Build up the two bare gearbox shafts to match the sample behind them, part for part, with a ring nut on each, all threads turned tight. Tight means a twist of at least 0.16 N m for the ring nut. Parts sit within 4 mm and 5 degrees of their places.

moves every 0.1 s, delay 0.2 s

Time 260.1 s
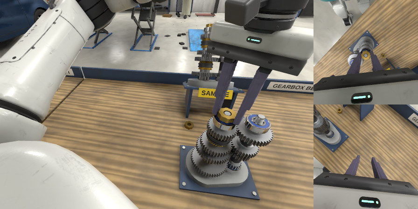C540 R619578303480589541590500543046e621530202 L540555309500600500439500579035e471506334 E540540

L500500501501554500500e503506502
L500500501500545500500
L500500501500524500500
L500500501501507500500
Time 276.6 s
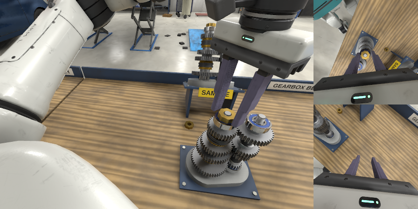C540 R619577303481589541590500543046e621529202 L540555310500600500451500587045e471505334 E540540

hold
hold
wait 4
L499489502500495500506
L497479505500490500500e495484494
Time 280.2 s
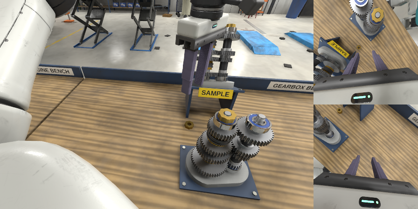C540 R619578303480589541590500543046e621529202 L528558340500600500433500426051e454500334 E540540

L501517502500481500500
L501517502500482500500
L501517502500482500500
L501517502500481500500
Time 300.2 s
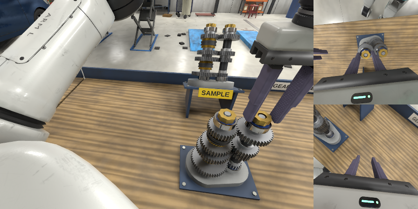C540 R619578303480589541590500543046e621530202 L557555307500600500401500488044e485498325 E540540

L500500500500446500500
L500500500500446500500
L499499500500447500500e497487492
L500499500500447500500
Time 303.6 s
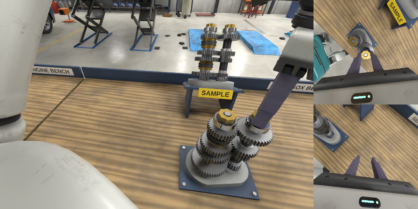C540 R619578303480589541590500543046e621530202 L557554307500600500572500570035e483477306 E540540

L500500500500553500500
L500500500500553500500
L500500500500554500500
L500500500500554500500
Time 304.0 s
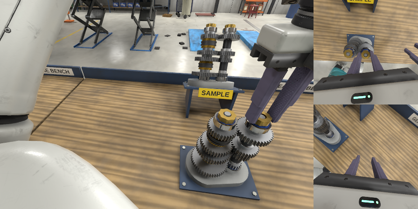C540 R619578303481589541590500543046e621530202 L557555307500600500600500496035e482482313 E540540

L500500500500554500500e502511509
L500500500500553500500
L500500500500553500500
L500500500500554501500
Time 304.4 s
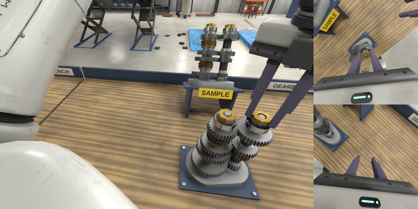C540 R619578303481589541590500543046e621530202 L557554307500600500566500424035e483488318 E540540

L500500500500554501500
L500500500500554500500e502510506
L500500500500554500500
L500500500500554500500
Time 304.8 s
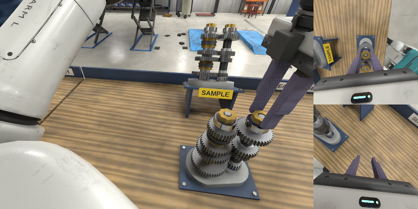C540 R619578303481589541590500543046e621530202 L557554307500600500491500400035e484494322 E540540

L500500500500553500500
L500500500500553500500e502509505
L500500500500554500500
L500500500500554500500
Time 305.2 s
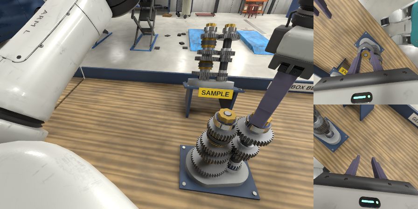C540 R619578303480589541590500543046e621530202 L557554307500600500421500438035e485498325 E540540

L500500500500554500500
L500500500500554500500e503508503
L500500500500554500500
L500500500500553500500
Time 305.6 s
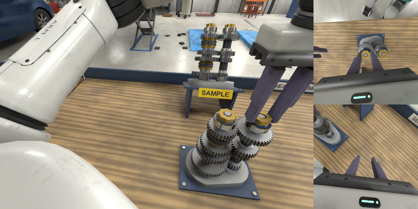C540 R619578303480589541590500543046e621530202 L557555307500600500403500524035e486504327 E540540

L500500500500553500500e501501500
L500500500500554500500e499497499
L500500500500554500500
L500500500500552500500
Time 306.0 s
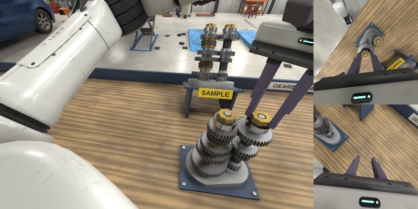C540 R619578303480589541590500543046e621530202 L557555307500600500442500581035e487505328 E540540

L500500500500536500500
L500500500500515500500
hold
hold
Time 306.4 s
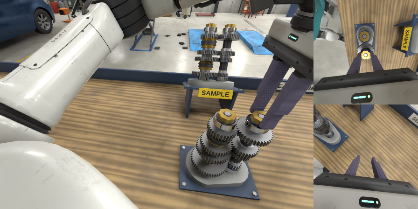C540 R619578303480589541590500543046e621530202 L557555307500600500509500600035e488508329 E540540

L499500500500500500510
L499500500500500500509
hold
hold
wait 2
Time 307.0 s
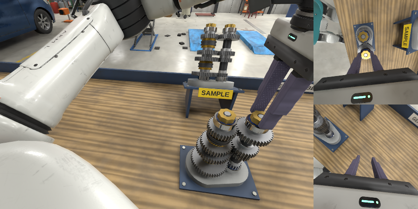C540 R619578303480589541590500543046e621530202 L557555307500600500511500599035e488508329 E540540

L501500500500491500500
L501500500500470500500e498492497
L500500500500454500500
L500500500500448500500
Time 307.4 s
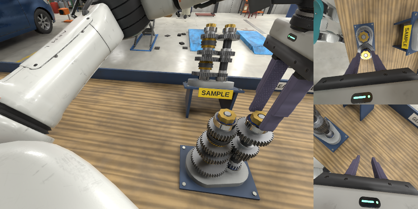C540 R619578303480589541590500543046e621530202 L557555307500600500506500600044e488508329 E540540

L500500500500446500500
L500500500500446500500
L500500499500446500500e496488496
L500500499499446500500
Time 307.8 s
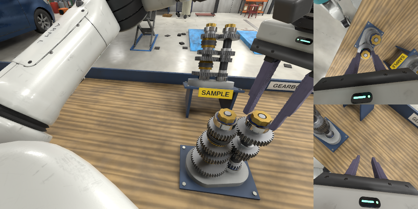C540 R619578303480589541590500543046e621530202 L557555307500600500437500577044e487504327 E540540

L500499500500447500500
L500500501500447500500
L500500500500446499500e496488494
L500500500500446499500
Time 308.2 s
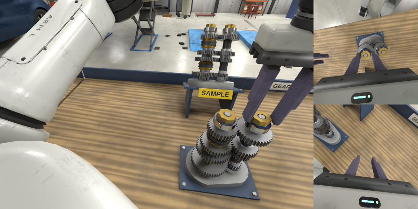C540 R619578303481589541590500543046e621530202 L557555307500600500400500507044e485499326 E540540

L500500499500447500500
L500500500499447500500
L500500500500446500500e497487492
L500500500500446500500
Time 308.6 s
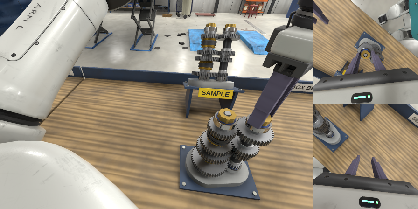C540 R619578303480589541590500543046e621530202 L557555307500600500426500433044e484494323 E540540

L500499500500447500500
L500499500500447500500
L500500500500446500500e498486488
L500500500500446500500
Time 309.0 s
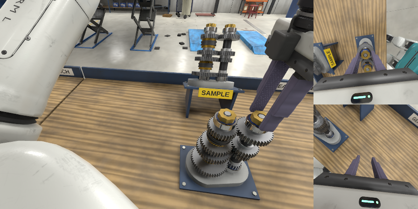C540 R619578303480589541590500543046e621530202 L557555307500600500498500400044e483490320 E540540

L500500500500447500500
L500500500500447500500
L500500500501446500500e500486485
L500500500501446500500
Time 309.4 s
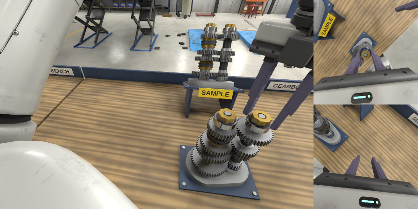C540 R619578303480589541590500543046e621530202 L557555307500600500571500429044e482484315 E540540

L500500500500447500500
L500500500500447500500
L500499500500446500500e501493489
L500499500500446500500e500498497
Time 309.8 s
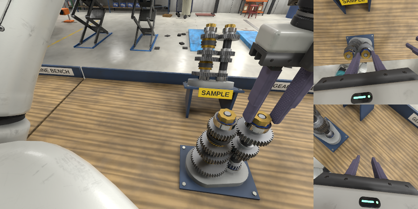C540 R619578303480589541590500543046e621530202 L557555307500600500599500513044e482478307 E540540

L500500500500447500500
L500501500500447500500
L500500499500455500500
L500499500500475500500
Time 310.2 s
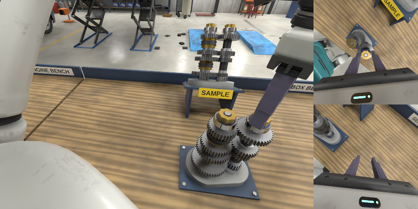C540 R619578303480589541590500543046e621530202 L557555307500600500567500574044e483476305 E540540

hold
hold
L500500500500501500460
L500500500500501500460
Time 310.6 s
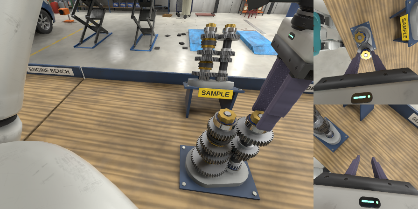C540 R619578303480589541590500543046e621530202 L557555307500600500530500595044e483474301 E540540

L500500500500500500460
hold
L500500500500500500490
L500500500500500500490
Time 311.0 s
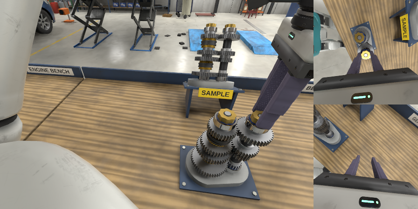C540 R619578303480589541590500543046e621530202 L557555307500600500531500595035e483474301 E540540

L500500500500508500490
L500500500500529500500
L500501500500547500500
L500501500500553500500
L500501500500554500500
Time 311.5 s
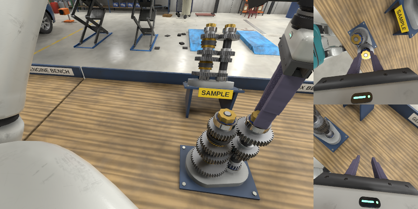C540 R619578303480589541590500543046e621530202 L557555307500600500557500582035e483475303 E540540

L500501500500554500500
L500501500500553500500
L500501500500553500500
L500501500499554500500
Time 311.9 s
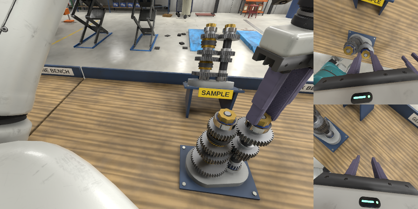C540 R619578303481589541590500543046e621530202 L557555307500600501599500516035e482480311 E540540

L500501500499554500500e501512511
L500501500500553500500
L500501500500553500500
L500501500500554500500
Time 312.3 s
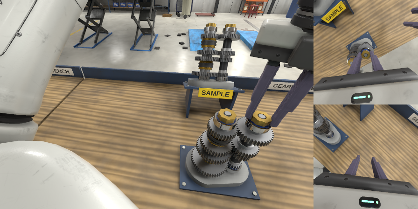C540 R619578303481589541590500543046e621529202 L557555307500600500579500439035e482486317 E540540

L500501500500554500500
L500501500500554500500
L500501500500554500500e502509507
L500501500500554500500
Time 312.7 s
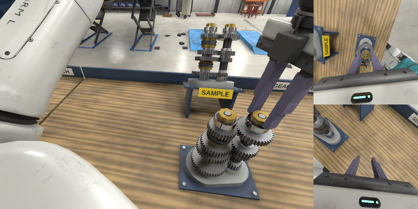C540 R619578303481589541590500543046e621529202 L557555307500600500511500401035e483492321 E540540

L500501500500553500500
L500501500500553500500
L500501500500554500500
L500501500500554500500e503509504
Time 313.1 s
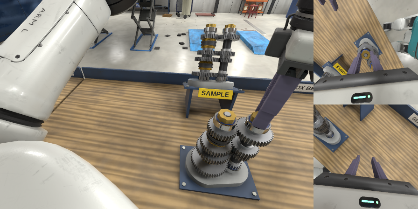C540 R619578303481589541590500543046e621530202 L557555307500600500436500424035e484497324 E540540

L500501500500554500500
L500501500500554500500
L500501500500554500500
L500501500500554500500
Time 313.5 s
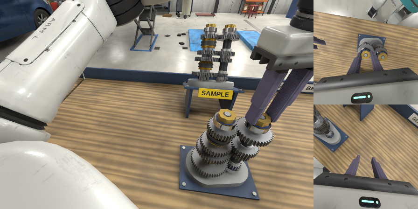C540 R619578303481589541590500543046e621530202 L557555307500600500400500495035e486501327 E540540

L500501500500553500500e502507502
L500501500500553500500
L500501500500554500500e499498499
L500501500500554500500
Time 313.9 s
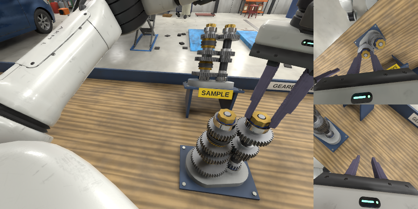C540 R619578303481589541590500543046e621530202 L557555307500600500434500575035e487506328 E540540

L500501500500554500500
L500500500500546500500
L500500500500525500500
hold
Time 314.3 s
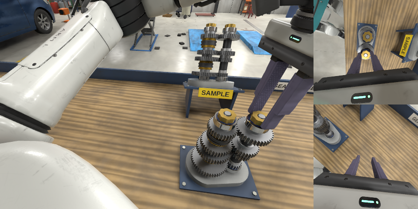C540 R619578303480589541590500543046e621530202 L557555307500600500498500600035e488507328 E540540

hold
L500500500500500500510
L500500500500500500509
hold
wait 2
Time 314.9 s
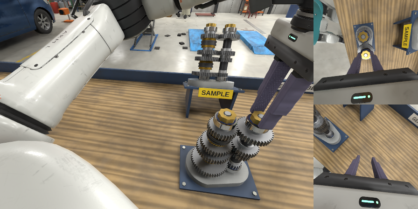C540 R619578303481589541590500543046e621530202 L557555307500600500511500599037e488508329 E540540

hold
L500500500500498500500
L500500500500483500500e498494499
L500500500500463500500
L500500500500453500500
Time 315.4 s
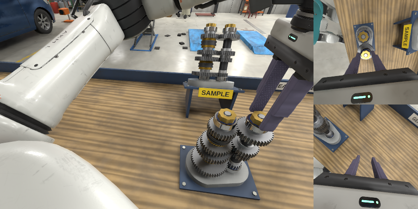C540 R619578303480589541590500543046e621530202 L557555307500600500510500599044e488508329 E540540

L500501500500450500500
L500500500500450500500e496491497
L500500500500450500500
L500499500500450500500
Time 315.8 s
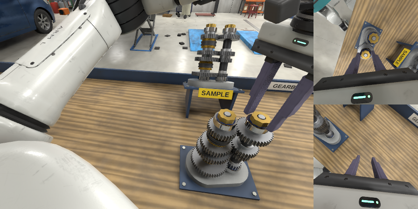C540 R619578303480589541590500543046e621530202 L557555307500600500441500581044e487504327 E540540

L500500499500450500500e496490496
L500500500500450499500
L500500500500450500500
L500500500499450500500
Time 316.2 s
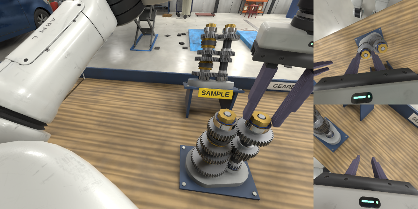C540 R619578303480589541590500543046e621530202 L557555307500600500404499527044e486500326 E540540

L500500500500450500500e496488494
L500500500500450500500
L500499500500450500500
L500500500500450499500
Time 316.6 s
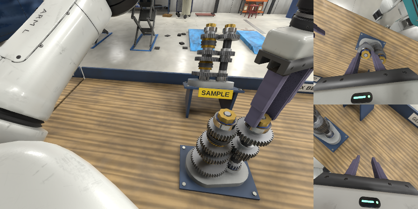C540 R619578303480589541590500543046e621530202 L557555307499600500416500446044e484495323 E540540

L500500500500450499500e496488493
L500500500500450500500
L500499500500450500500
L500500500500450500500
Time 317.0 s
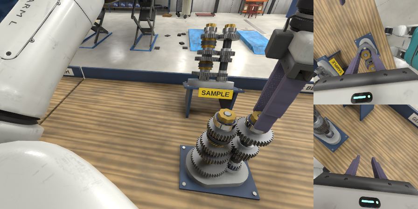C540 R619578303480589541590500543046e621530202 L557555307500600500467500406044e483491321 E540540

L500500500500451500500e499487489
L500500500500467500500
L500500500500487500500
hold
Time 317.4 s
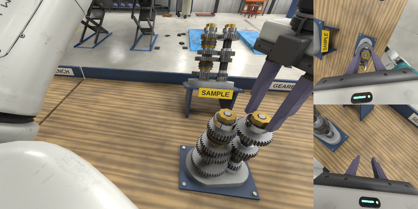C540 R619578303480589541590500543046e621530202 L557555307500600500541500409044e483487317 E540540

L500500500500500500460
L500500500500500500460
L500500500500501500460
hold
L500500500500500500464
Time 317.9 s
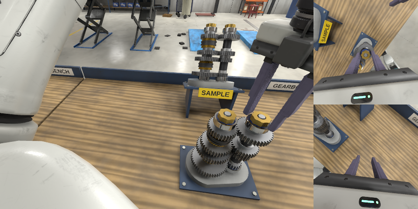C540 R619578303480589541590500543046e621530202 L557555307500600500551500414044e482486316 E540540

hold
hold
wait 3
L500500500500523500500
L500500500500546500500
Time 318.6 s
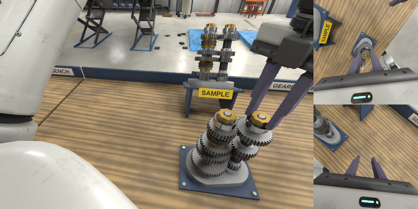C540 R619578303480589541590500543046e621530202 L557555307500600500551500414035e482486317 E540540

L500500500500554500500
L500500500500554500500e502511508
L500500500500555500500
L500500500500555500500
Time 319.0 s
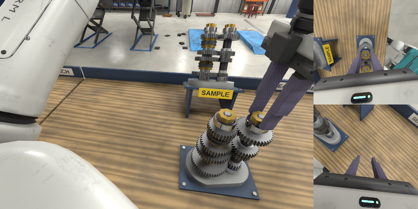C540 R619578303481589541590500543046e621530202 L557555307500600500479500402035e483491321 E540540

L500500500500555500500
L500500500500555500500e502510506
L500500500500555500500
L500500500500555500500
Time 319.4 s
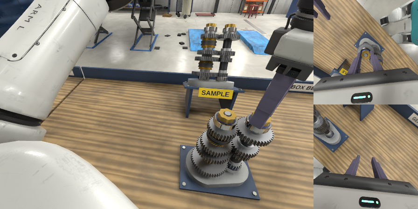C540 R619578303481589541590500543046e621530202 L557555307500600500419500441035e484495323 E540540

L500500500500554500500
L500500500500552500500e502508504
L500500500500543500500
L500500500500533500500
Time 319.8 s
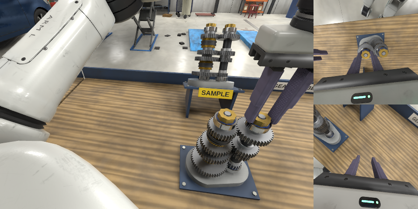C540 R619578303481589541590500543046e621530202 L557555307500600500402500519035e485500326 E540540

L500500500500528500500
L500500500500527500500
L500500499500528500500
L499500499500526500500
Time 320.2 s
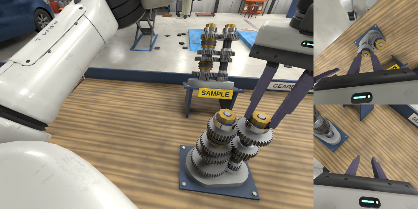C540 R619578303480589541590500543046e621530202 L557555307500600500423500564035e486503327 E540540

L499500500500516500500
L500500500500506500500
hold
hold
